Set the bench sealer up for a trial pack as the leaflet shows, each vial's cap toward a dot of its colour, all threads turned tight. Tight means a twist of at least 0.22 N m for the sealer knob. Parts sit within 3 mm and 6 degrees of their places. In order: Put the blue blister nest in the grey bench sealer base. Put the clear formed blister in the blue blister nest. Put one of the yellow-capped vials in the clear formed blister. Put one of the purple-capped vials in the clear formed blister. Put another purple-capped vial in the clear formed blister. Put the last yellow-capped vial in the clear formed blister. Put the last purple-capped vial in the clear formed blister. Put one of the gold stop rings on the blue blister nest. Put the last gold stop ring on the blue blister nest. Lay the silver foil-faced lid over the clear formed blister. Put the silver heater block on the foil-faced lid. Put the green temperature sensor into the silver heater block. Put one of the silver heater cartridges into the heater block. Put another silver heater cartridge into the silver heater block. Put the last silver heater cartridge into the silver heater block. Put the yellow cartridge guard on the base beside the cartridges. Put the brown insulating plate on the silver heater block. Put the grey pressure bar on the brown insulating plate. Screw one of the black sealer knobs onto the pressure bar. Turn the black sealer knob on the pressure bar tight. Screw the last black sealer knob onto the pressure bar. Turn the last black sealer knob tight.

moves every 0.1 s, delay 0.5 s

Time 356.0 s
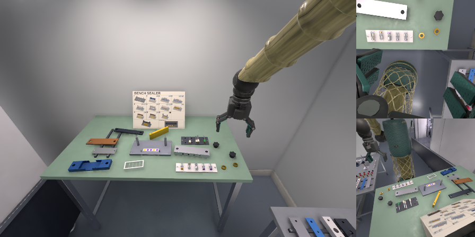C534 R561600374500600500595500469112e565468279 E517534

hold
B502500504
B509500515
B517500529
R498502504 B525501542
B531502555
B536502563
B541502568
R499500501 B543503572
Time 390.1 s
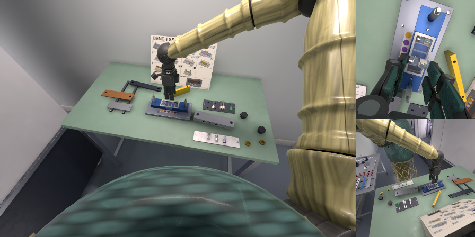C554 R489644395501600499521500598037e583523355 E497554

R500500500
hold
hold
R500503500
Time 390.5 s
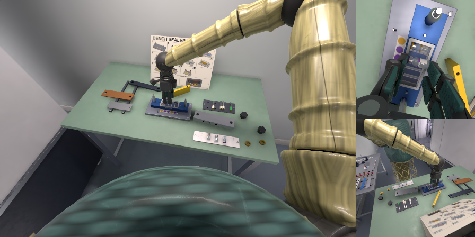C554 R488653396500600500521500598037e580528357 E497554

R500506500
R500508500
R500508500500500501500
R500508500
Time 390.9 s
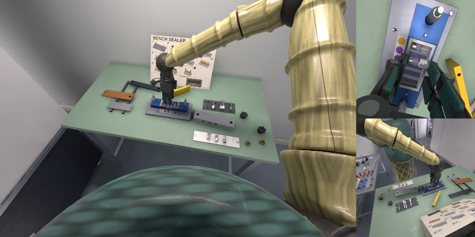C554 R488653396500600500521500598037e580528357 E497554

R500507500
R500504500
hold
R500500499
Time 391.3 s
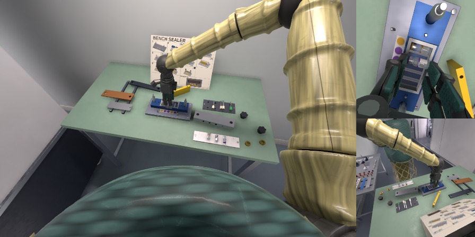C554 R488656396500600500521500598037e580530358 E497554

hold
R500500500500500500512
hold
hold
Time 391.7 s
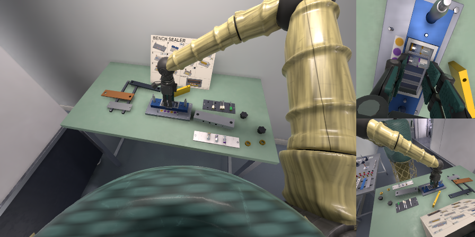C554 R488658396500600500521500598037e579531358 E497554

hold
R500498499500500500503
R499490499e503498499
R500480499e506492496
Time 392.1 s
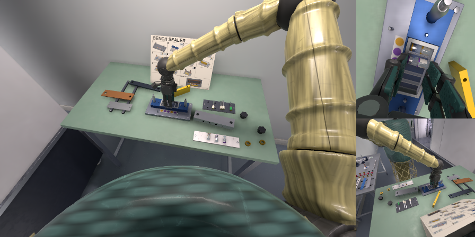C554 R488658396500600500521500598049e579531358 E497554

R503468498e509484492
R509461494e517477487
R519463486e525476484
R529471478e533478481
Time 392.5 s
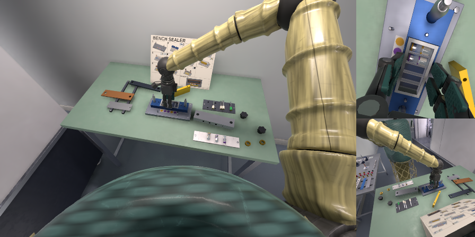C554 R488656396500600500521500598052e580531358 E497554

R537485473499500499500e538483480
R541498470e538490481
R542506469e538495482
R541508469e536497482
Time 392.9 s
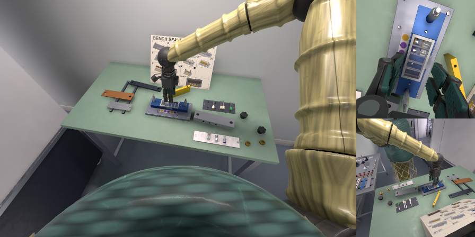C554 R493642393499600500521500598052e588522353 E497554

R541509469499499500500e536499481
R541508469e537499479
R541509469e537501478
R541509470500500499500e537503477
